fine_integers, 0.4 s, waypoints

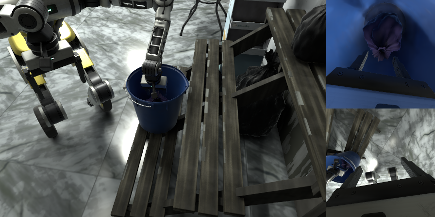R 463 -62 512, 0 0 -100, 0 -100 0, 110. L 356 328 189, -20 25 -95, -71 -71 -3, 70. Camera 1031 -109 942, -56 39 -73, 58 82 0
46302,-6151,51158,31407,-14,-11,11000,35566,32849,18942,-27351,11253,4299,6981

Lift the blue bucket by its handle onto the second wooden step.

46272,-6157,51189,31408,-14,-3,11000,34704,32069,28428,-26344,10305,3962,7881
